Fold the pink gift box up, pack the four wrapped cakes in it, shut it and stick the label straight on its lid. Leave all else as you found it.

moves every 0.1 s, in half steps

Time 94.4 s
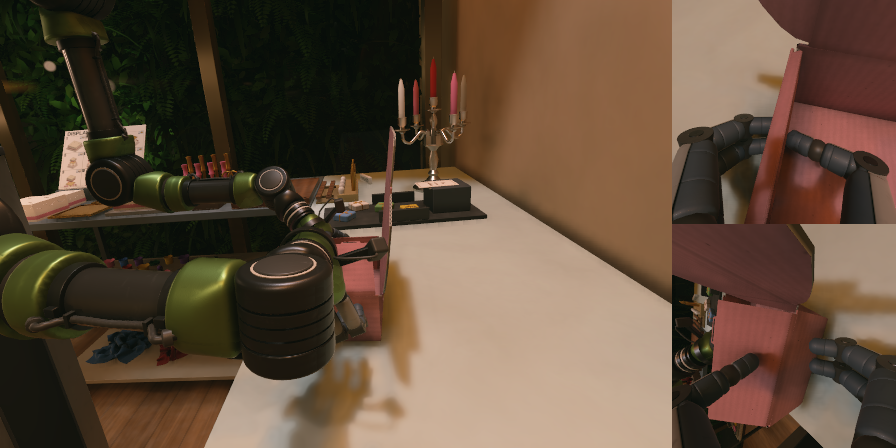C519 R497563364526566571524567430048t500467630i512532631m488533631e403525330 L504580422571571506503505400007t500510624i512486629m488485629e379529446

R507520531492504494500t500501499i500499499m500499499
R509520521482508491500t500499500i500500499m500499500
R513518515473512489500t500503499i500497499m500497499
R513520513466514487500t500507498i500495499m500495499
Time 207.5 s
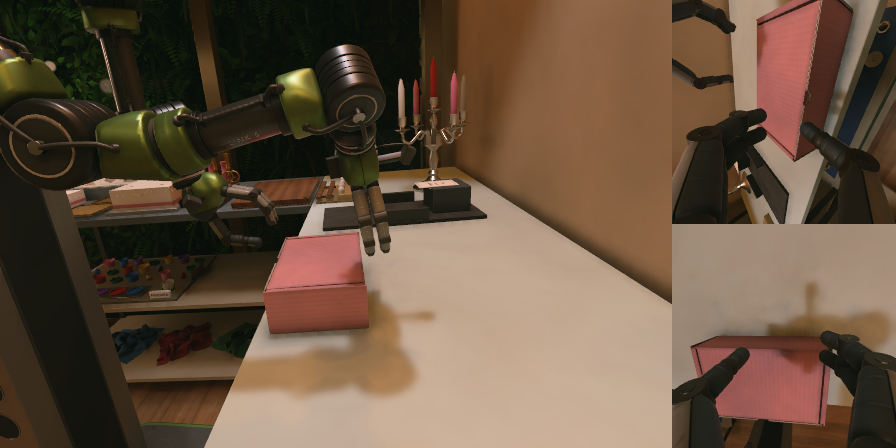C519 R508550388513599508506508400075t500454645i512547647m488546646e417505363 L460550409580559498441580501035t500526645i512473646m488474646e377520477

R424464430491510495500t500512500i500488500m500488500 L491444577500500474500t500498500i500502500m500502500
R421470425489510493500t500512500i500488500m500488500 L507464585500500484500t500495499i500505499m500504499
R426478432489510496500t500512500i500488500m500488500 L533480594500500490500t500504502i500499501m500497501
R436484441492508496500t500512500i500488500m500488500 L559486604m500498501
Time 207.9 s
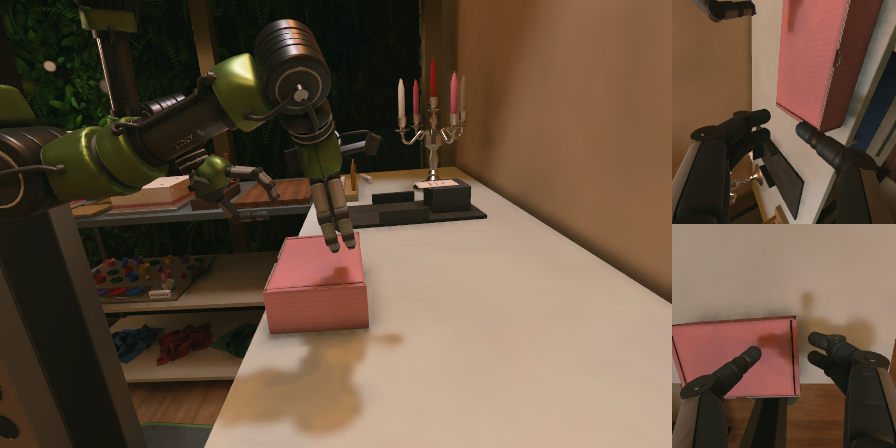C519 R496545376517599502500502400047t500468645i512533647m488532647e404512360 L463544424586552498448586501028t500523645i512477646m488477646e368518487

R458490462493506498500t500503500i500497500m500497500 L584488615501498494500
Rt500513497i500489498m500490498 L603490625
Rt500501500i500498500m500499500 L619492633502498496500
Rt500512497i500490498m500491498 L628492638
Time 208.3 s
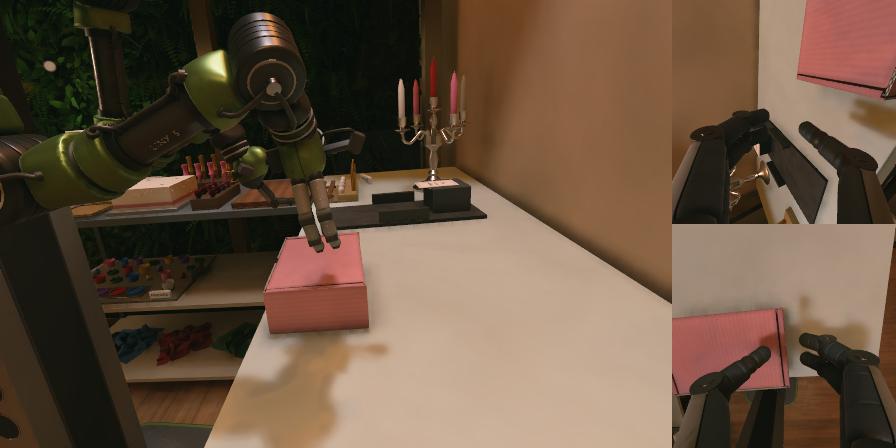C519 R492544372518598499498500400031t500476644i512525646m488525646e399514360 L480542445587550498450587501032t500525646i512476646m488476647e363518480

Rt500498502i500500501m500500501 L635492640500498497500
Rt500507499i500494499m500494499 L635494640500498497500t500499500m500501500
Rt500495502i500502501m500502501 L631494638501498494500i500501500
L624496636
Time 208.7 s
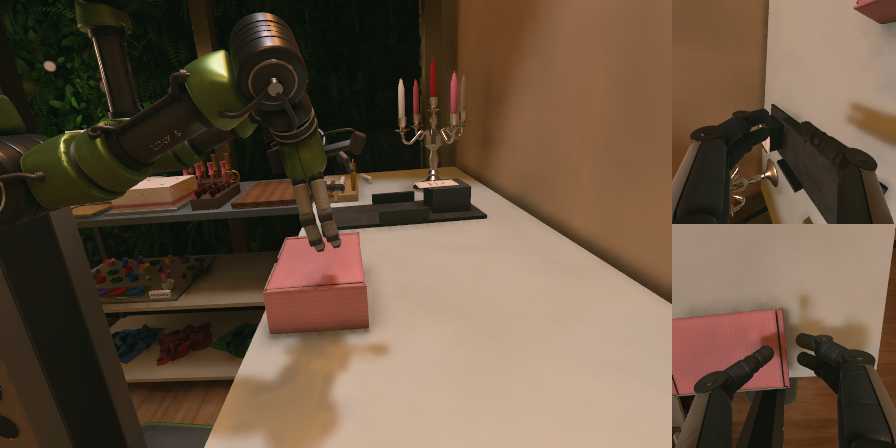C519 R492544372518598499498500400026t500479645i512522646m488522646e399514360 L503541468588548498452588501031t500524646i512476646m488476647e376520471

L617500637
L616506638500498497500
L617514642500498497500
L619522645501498494500
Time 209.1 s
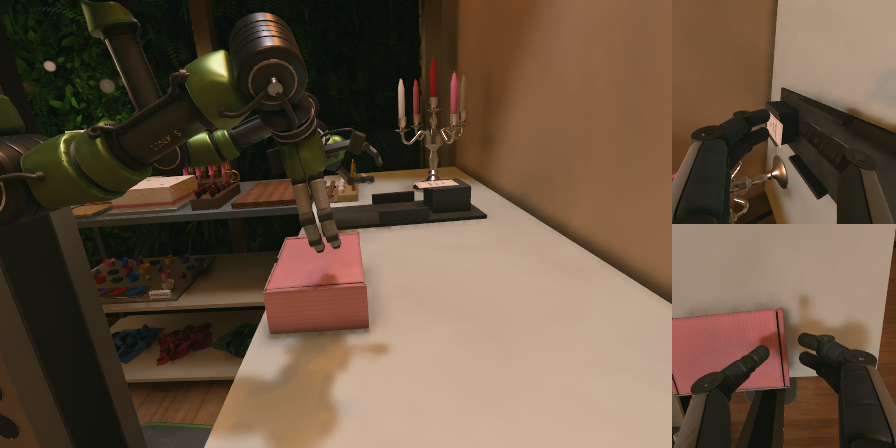C519 R492544372518598499498500400031t500475646i512524646m488524646e399514360 L522543491589547499453589500030t500524646i512477646m488477647e396519474

L615526644
L608526634499498496500
L590524613500498497500
L572520588500498497500
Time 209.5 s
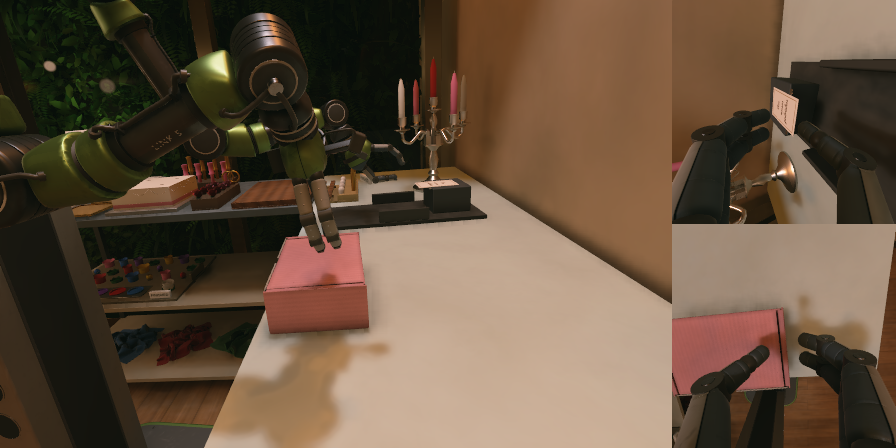C519 R492544372518598499498500400031t500475646i512524646m488524646e399514360 L540548513590544499456590500030t500524646i512477646m488477647e415513483

L544512554
hold
hold
hold
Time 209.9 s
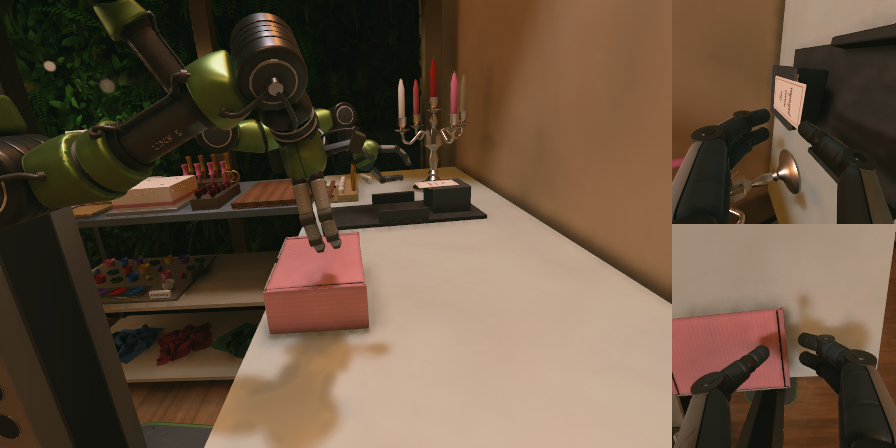C519 R492544372518598499498500400031t500475646i512524646m488524646e399514360 L544549518590544499456590500030t500524646i512477646m488477647e421510487

hold
hold
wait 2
L500496497
L499496496
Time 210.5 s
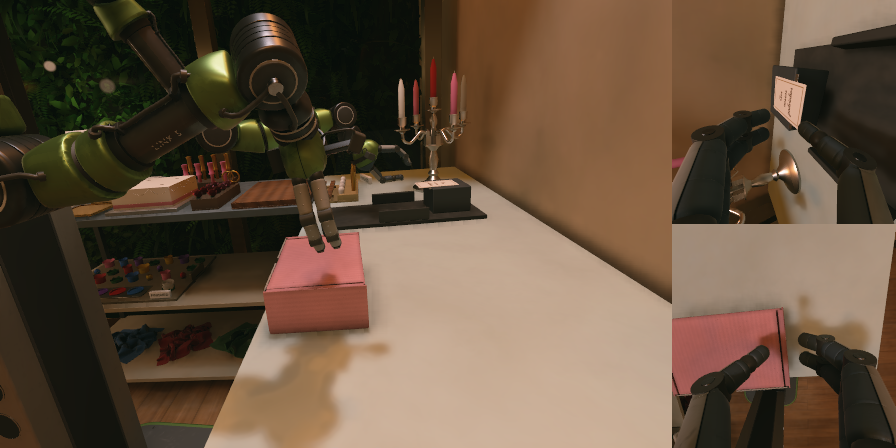C519 R492544372518598499498500400031t500475646i512524646m488524646e399514360 L544549518590544500456590500030t500524646i512477646m488477647e421510487

hold
hold
hold
L502512499501500494500
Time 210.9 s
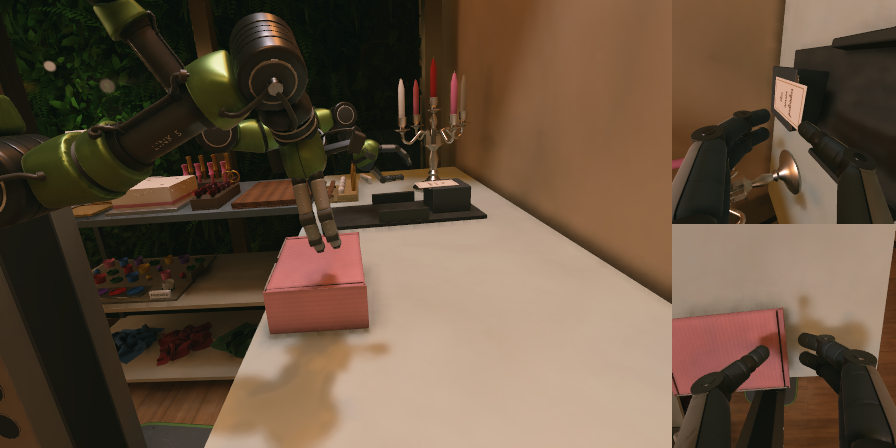C519 R492544372518598499498500400031t500475646i512524646m488524646e399514360 L544549518590544500456590500030t500524646i512477646m488477647e421510487

L504528499500500490500t500499500m500501500
L510546500500500484500
L513552500500500482500
L517548502502498480500t500496499i500502500m500503499
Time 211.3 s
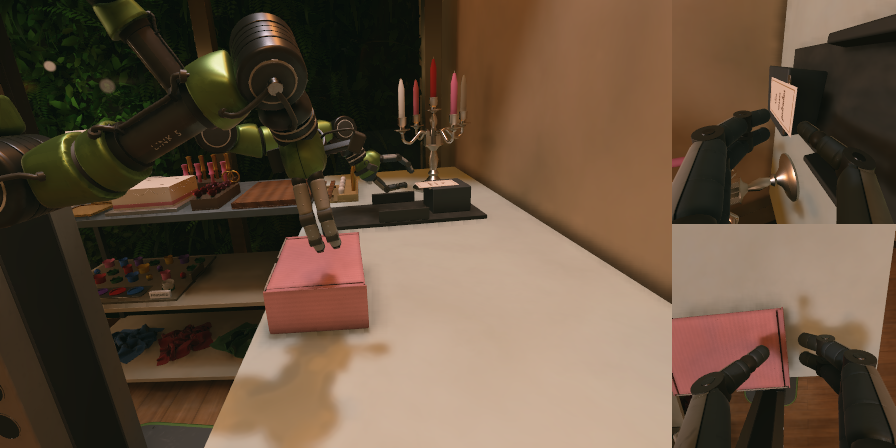C519 R492544372518598499498500400031t500475646i512524646m488524646e399514360 L547556518593536500464593500029t500523645i512477646m488478647e421510486

L518538500500498482500t500497500i500503500m500503500
L526526500500500484500i500501500m500502500
L529518497500500487500t500495499i500504499m500504499
L529510497501500492500t500499500i500500501m500500501
